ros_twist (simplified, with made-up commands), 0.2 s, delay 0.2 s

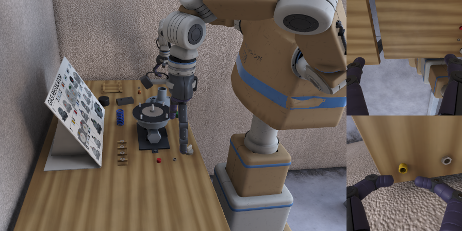R 275 -715 27, -5 -17 -98, 97 -26 0, 30, tips 0 -24 130, 0 23 131. L 398 292 321, 0 0 -100, 0 -100 0, 126, tips 0 75 146, 0 -74 147. Base. Camera 531 902 714, -17 -85 -49, -98 16 5

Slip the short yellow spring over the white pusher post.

right_twist: {linear: {x: -0.008, y: 0.009, z: -0.065}, angular: {x: 0.03, y: -0.03, z: -0.05}}
right_gripper: {position: 0.024}
right_thumb: {thumb_x: 0.000, thumb_y: 0.015, thumb_z: 0.000}
right_index: {index_x: 0.000, index_y: -0.024, index_z: 0.000}
left_twist: {linear: {x: 0.000, y: 0.000, z: 0.000}, angular: {x: 0.00, y: 0.00, z: 0.00}}
left_gripper: {position: 0.126}
left_thumb: {thumb_x: 0.000, thumb_y: 0.000, thumb_z: 0.000}
left_index: {index_x: 0.000, index_y: 0.000, index_z: 0.000}
cmd_vel: {linear: {x: 0.000, y: 0.000}, angular: {z: 0.00}}
